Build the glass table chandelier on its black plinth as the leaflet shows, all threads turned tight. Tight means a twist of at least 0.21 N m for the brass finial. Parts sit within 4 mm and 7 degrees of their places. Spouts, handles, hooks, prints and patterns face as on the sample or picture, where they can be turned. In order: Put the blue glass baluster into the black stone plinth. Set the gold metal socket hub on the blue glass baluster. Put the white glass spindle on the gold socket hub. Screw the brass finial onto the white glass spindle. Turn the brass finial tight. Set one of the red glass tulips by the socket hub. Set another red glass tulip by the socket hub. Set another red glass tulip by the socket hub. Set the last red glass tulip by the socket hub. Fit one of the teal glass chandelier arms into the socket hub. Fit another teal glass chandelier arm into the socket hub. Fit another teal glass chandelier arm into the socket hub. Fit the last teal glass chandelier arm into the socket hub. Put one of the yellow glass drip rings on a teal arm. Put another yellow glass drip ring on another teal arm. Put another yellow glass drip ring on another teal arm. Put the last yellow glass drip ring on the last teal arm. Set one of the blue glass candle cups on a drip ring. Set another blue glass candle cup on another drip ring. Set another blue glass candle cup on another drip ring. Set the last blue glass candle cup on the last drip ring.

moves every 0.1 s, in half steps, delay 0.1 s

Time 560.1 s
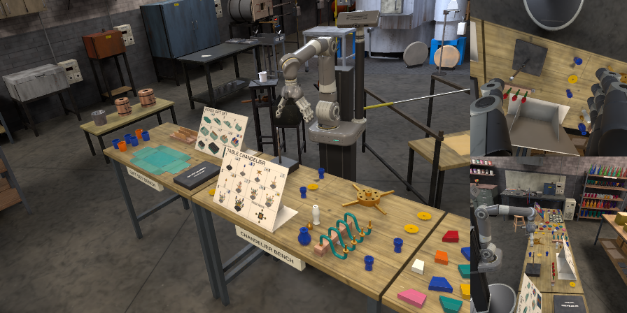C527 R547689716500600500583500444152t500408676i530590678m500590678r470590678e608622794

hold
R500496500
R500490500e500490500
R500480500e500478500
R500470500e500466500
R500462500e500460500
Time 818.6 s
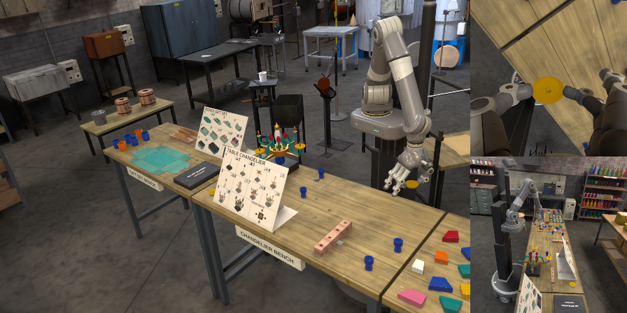C527 R649730594500600499401500483048t500463662i530595676m500534665r470597675e639580650

R420446548
R416450550502504500500
R414456550
R414462550500504502500
R412468552
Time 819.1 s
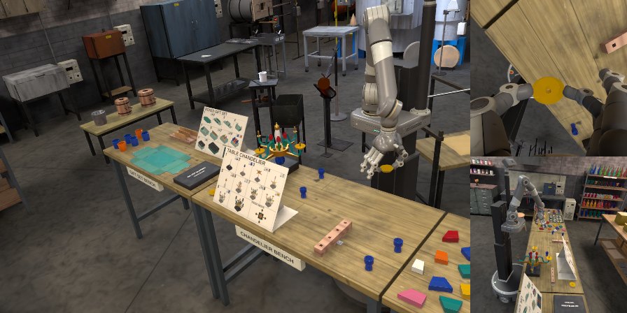C527 R626717608500600499401500486048t500463662i530595676m500534665r470595676e636572671

R410470552502504502500
R413472554
R415472556502504500500
R419472562
R419472566500504502500
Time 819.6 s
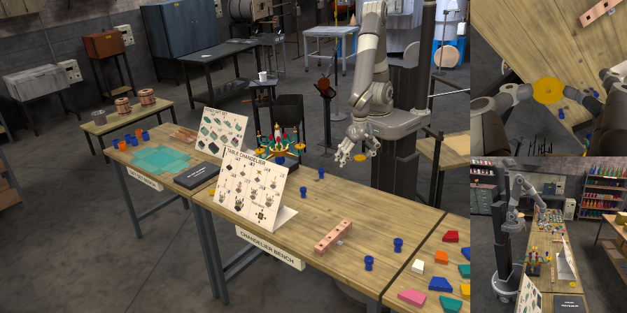C527 R602709624500600500401500489048t500463662i530595676m500534665r470595676e638569683

R423472570500504502500
R430472574502504502500
R432470575502504502500
R434470579502504502500
R440472583502504502500
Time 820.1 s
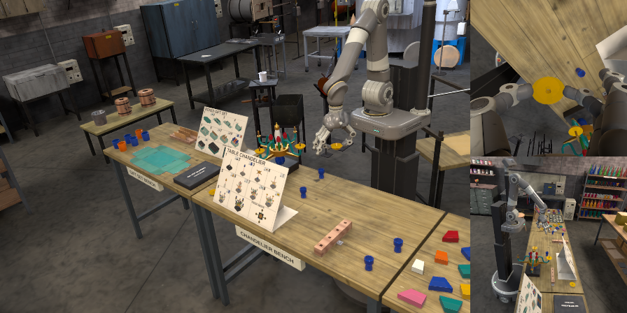C527 R583702643499600499400499493048t500463662i530595676m500534665r470595676e641568690

R444470587502504502500
R448470589502504502500
R452470592502504500500
R459472594502504500500
R465472596502504502500
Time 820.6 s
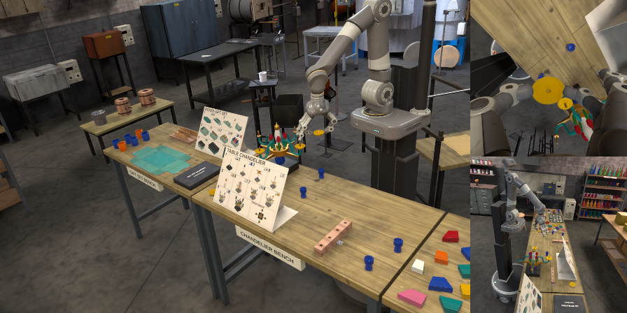C527 R568693670499600499400499497048t500463662i530595676m500534665r470595676e646567697

R469472598502504502500
R473472599502504500500
R477474599502504500500
R479474601502504500500
R483476599502504500500
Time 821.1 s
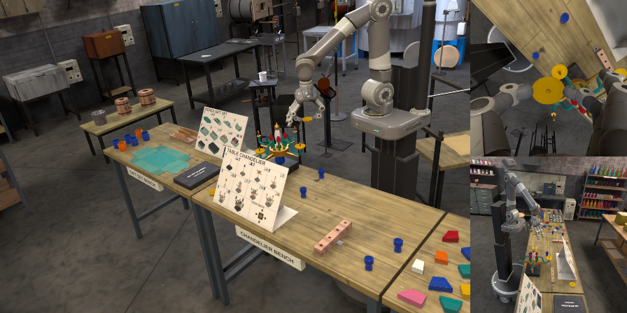C527 R561685698498600499400498501048t500463662i530595676m500534665r470595676e648567700

R483480599
R483488597502504500500
R485494595
R485500593502502502500
R484510591502504502500
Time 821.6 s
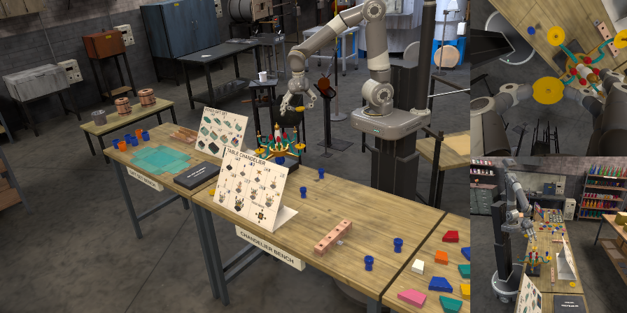C527 R556682726498600499400498503048t500463662i530595676m500534665r470595676e641567700

R486522587
R486534581502502500500
R487548569502504500500
R491558557
R494566540
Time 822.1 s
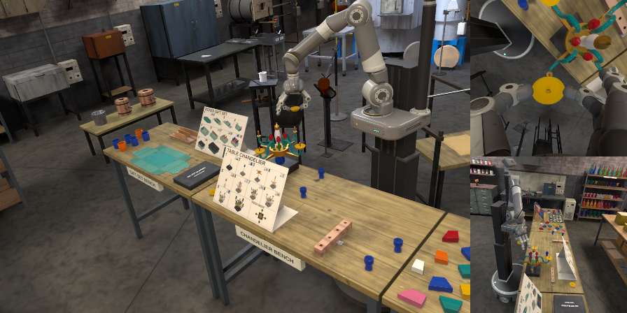C527 R553693747499600500400499506048t500463662i530595676m500534665r470595676e624571702

R495572528
R497570516
R498564506500500502500
R500550500
R502532498
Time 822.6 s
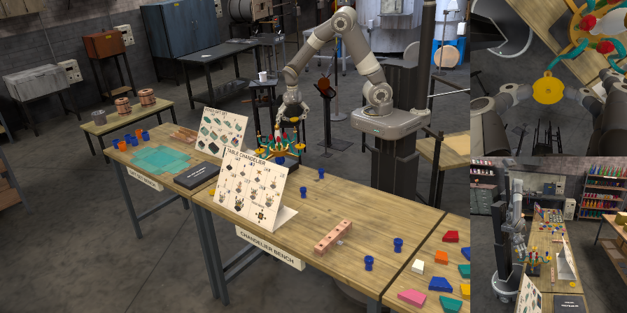C527 R552710751498600500400498507048t500463662i530595676m500534665r470595676e612575704

R502514498
R500502500
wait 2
R500500500
R500502500
R500504502500500502500
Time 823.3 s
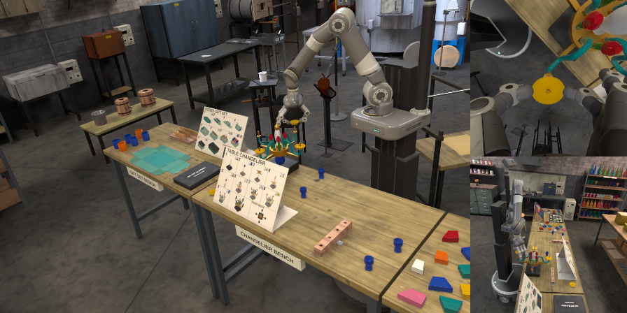C527 R552713751498600500400498506048t500463662i530595676m500534665r470595676e609576705

R500508502
R500510502498500502500
R500510502
R500510502
R500510500
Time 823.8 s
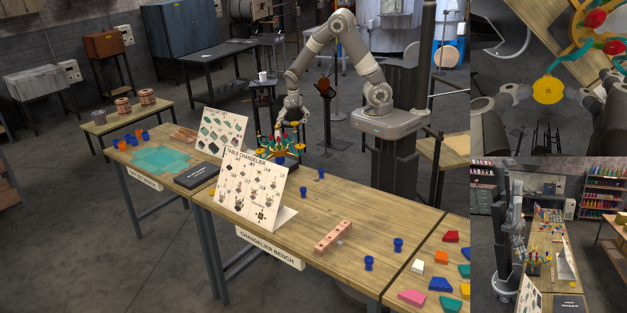C527 R552716752496600499400496506048t500463662i530595676m500534665r470595676e607577706

R500510498
R500510500
R500510500
R500510500
R500510500
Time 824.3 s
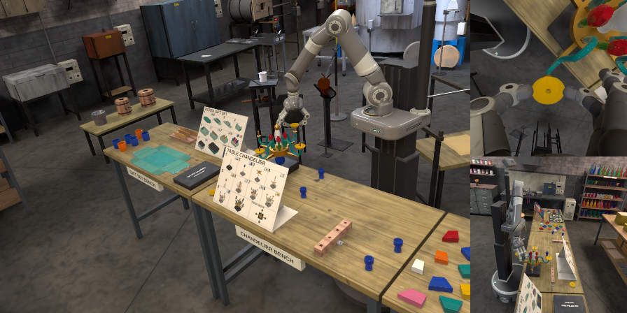C527 R552719752496600499400496506048t500463662i530595676m500534665r470595676e605578707

R502510500
R502510500
R500510500
R500510500
R500510500
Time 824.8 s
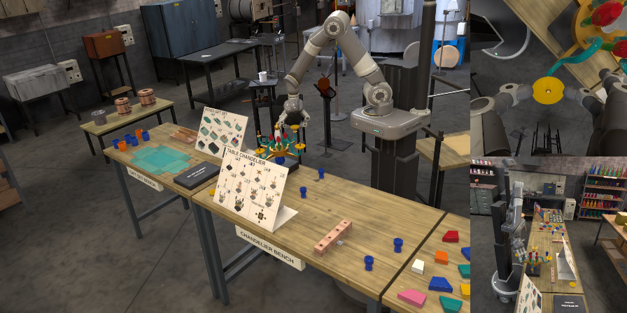C527 R552722752496600499400496506048t500463662i530595676m500534665r470595676e603579708

R500510500
R500510500
R500510500
R500508498
R500506498
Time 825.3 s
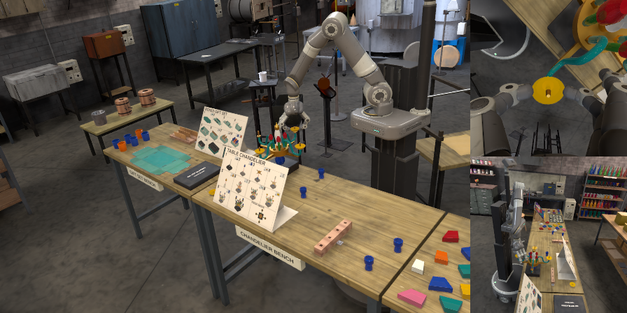C527 R552725752496600499400496506048t500463662i530595676m500534665r470595676e601581709

R500506500
R500506500
hold
hold
hold
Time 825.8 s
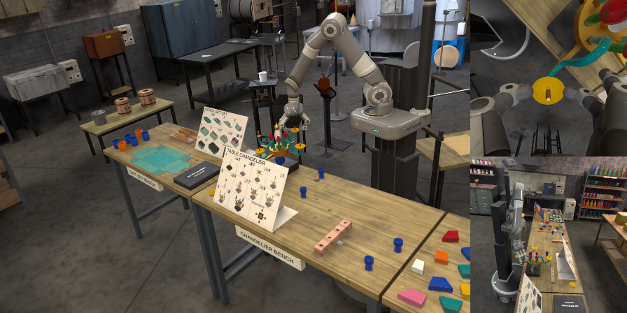C527 R552726752496600499400496507047t500463662i530595676m500534665r470595676e601581709

R500498500t500504499m500493498
Rt500501500m500499500
R500496500t500499503m500501503
Rt500498504m500502505
R500496500t500496507m500503507
Rt500493509i500509496m500505509r500508496
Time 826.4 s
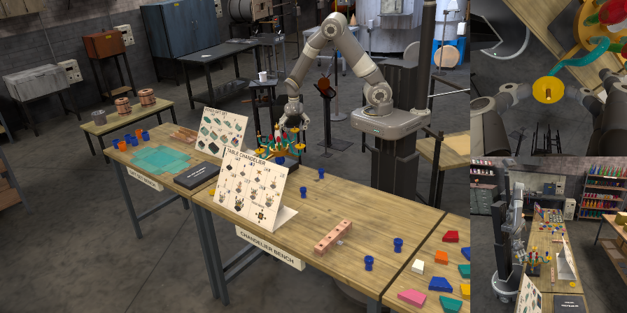C527 R552725752496600499400496506053t500461665i530595676m500537669r470595676e601581709

R500498500t500494506i500517491m500505504r500517491
R500496500i500520488r500517491
R500486500i500519487m500502499r500516489
R500476500t500500499i500514490m500502500r500514489
R500464500i500509493r500511491
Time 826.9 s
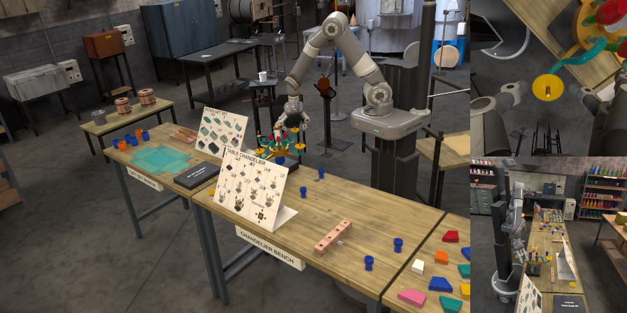C527 R552723752496600499400496507066t500453673i530618663m500543674r470614665e602580708

R502452500i500504496r500508494
R500432500i500502498
R500418500i500503497
R500414500
R500422500
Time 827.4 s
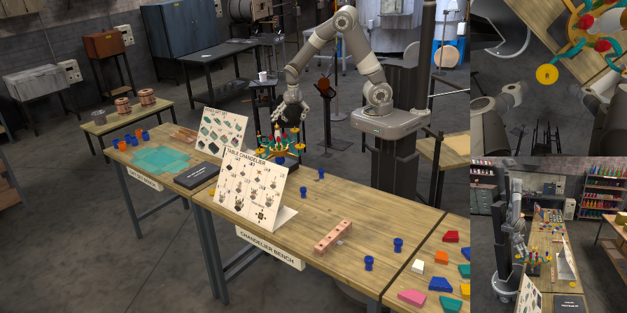C527 R552705752496600499400496507066t500454672i530621660m500543675r470625657e613574705

R500444500i500504496
R500468500
R498486500
Ri500503497
hold
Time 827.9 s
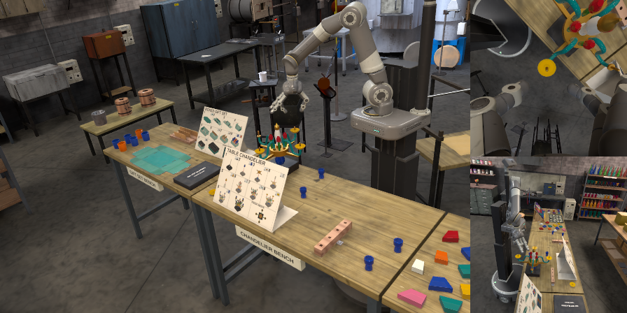C527 R552694752496600499400496507066t500454672i530622660m500543675r470625657e622571704

Ri500503497
B501500500
B509500500
R500500500i500503497 B522500500
B537500500
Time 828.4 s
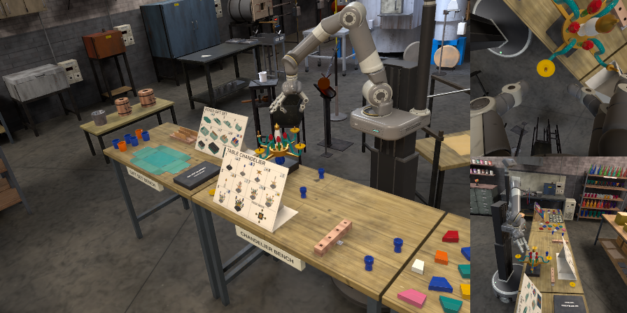C527 R549694750496600499400496507066t500454672i530621661m500543675r470625657e618571701

B548500500
Ri500503497 B553500500
B552500500
Ri500503497 B547500500
Ri500503497 B537500500
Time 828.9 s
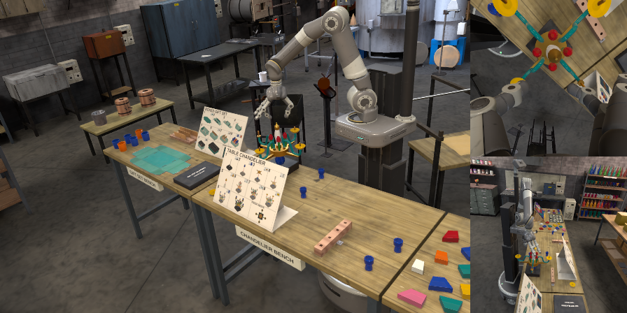C527 R526694736496600499400496507066t500454672i530619662m500543675r470625657e599571690

Ri500506494 B522500500
B508500500
hold
hold
hold
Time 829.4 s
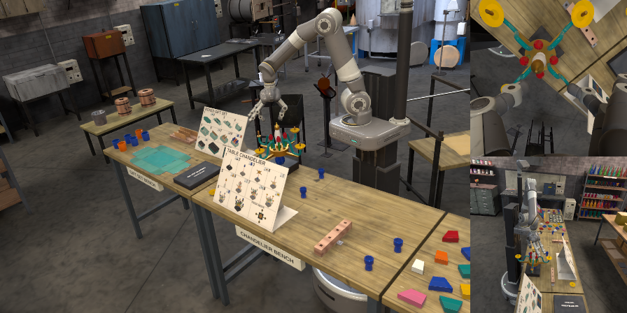C527 R520694733496600499400496507066t500454672i530619662m500543675r470625657e589571684

hold
hold
hold
hold
R496492496500502500500
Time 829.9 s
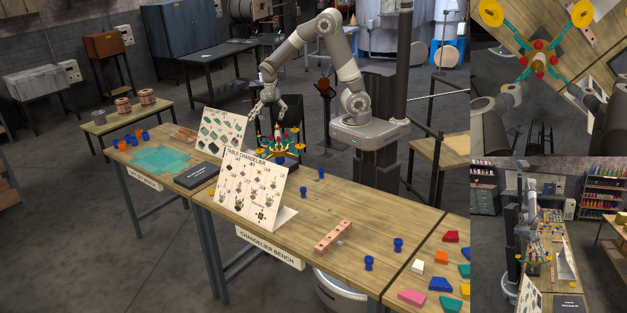C527 R519694732496600499400496507066t500454672i530619662m500543675r470625657e589571684

R488484495500506500500
R471480485500516500500
R451480474498526498500t500502496m500498496
R428482463498536498500t500504499i500505496m500495499r500499500
R416484456500542498500t500502497i500506495m500499497r500500499
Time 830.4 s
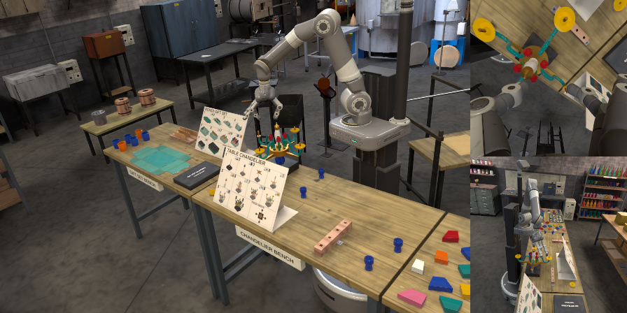C527 R509689727497600499404497526062t500456670i530619662m500541672r470624658e585573682

R410486452500546498500t500504499i500504496m500495499r500499500
R408486452498548500500t500500498i500503497m500501498r500502499
R408490452498548500500t500499499i500502498
R408492452498548500500
R405492451498548500500
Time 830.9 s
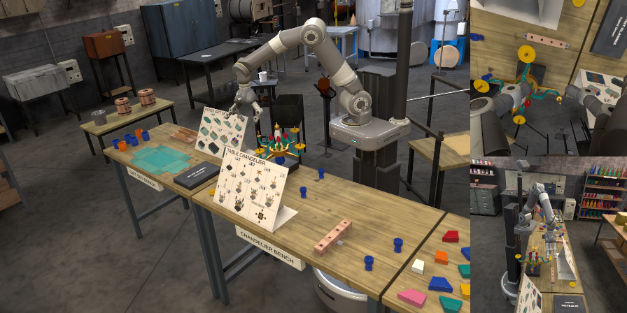C527 R483686714499600499426500567060t500457668i530625657m500541671r470625656e567581675

R408492452500548500500m500501500
R408496452500548500500
R410502454500546502500
R414514456500544502500
R418526458498542500500
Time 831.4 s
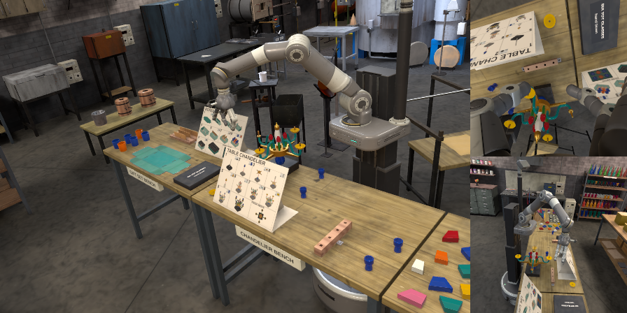C527 R460685701499600500460500591061t500457668i530625657m500541671r470625657e552592669

R424540462498540500500
R432552467500536502500
R443562471500530502500
R451566474500524502500
R459572480500520502500
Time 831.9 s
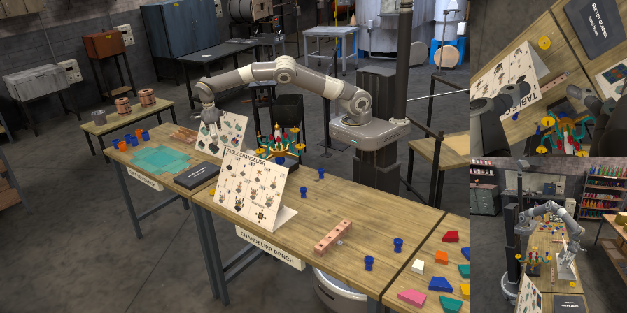C527 R441699691501600500493500600061t500457668i530625657m500541671r470625657e536613666

R465576486500518502500
R473578487498516502500
R478578491498512502500
R482578493500510502500
R484578493500508502500
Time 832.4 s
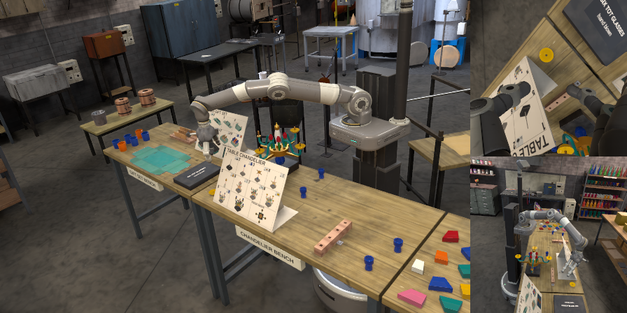C527 R432723687501600499510500600061t500457668i530625657m500541671r470625657e526633666

R488576493500506502500
R490576494500504500500
R492576496500504500500
R492576498500504502500
R494572498
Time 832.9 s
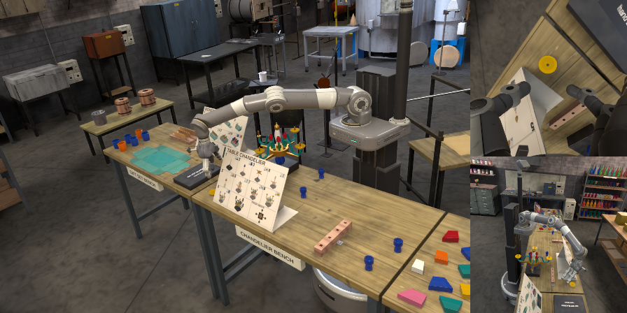C527 R429742685501600500514500599061t500457668i530625657m500541671r470625657e522646668

R498572498500502502500
R498566498
R498558500
R500542500
R500528500
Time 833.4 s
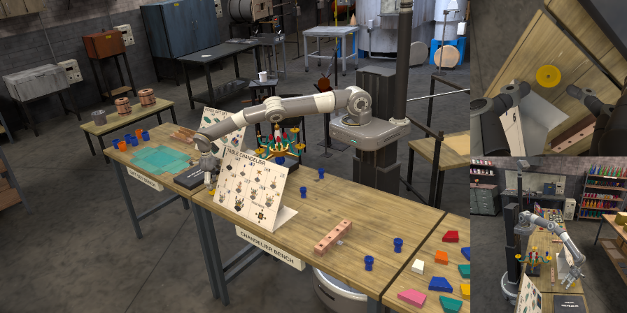C527 R428760685501600500516500599061t500457668i530625657m500541671r470625657e521659670

R500514500
R500504500
hold
hold
hold
R500510500
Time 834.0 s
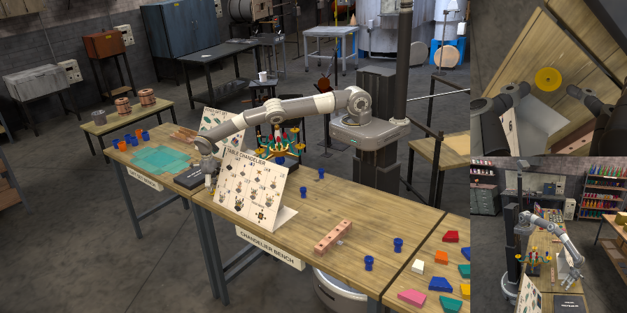C527 R428763685500600500515500599061t500457668i530625657m500541671r470625657e520661670

R498520498
R498528498
R498528500
R500524500
R500516500t500502498m500496494
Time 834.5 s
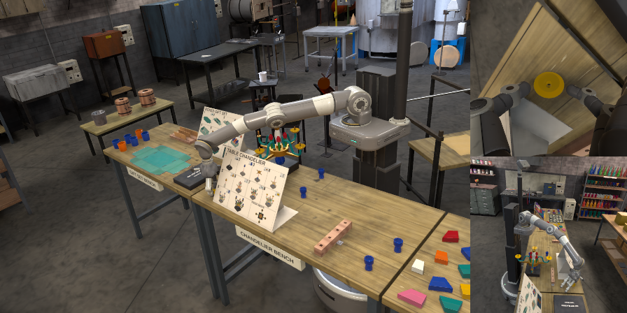C527 R428770685500600500515500599061t500457668i530625657m500541671r470625657e520668672

R500512500t500504495m500498498
R500510500t500503499i500498502m500496500r500498501
R500510502t500507497i500493506m500491499r500495504
R500510502t500510497m500484496r500493506
Rt500510497i500492506m500484495r500492506
